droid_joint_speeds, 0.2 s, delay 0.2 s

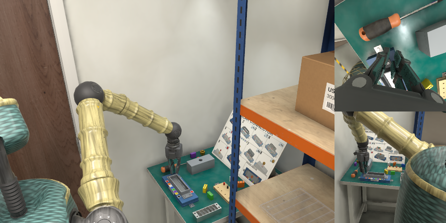R joints 125 -11 -44 104 57 -51 133, 688 -491 55, -1 0 -100, -33 -94 0, 14. Torso joints 560. Camera -611 -378 1009, 90 -6 -43, -10 -99 -6

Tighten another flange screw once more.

[0.29, 0.19, 0.09, 0.35, -0.18, 0.29, -1.01, 0.87, 0.000]
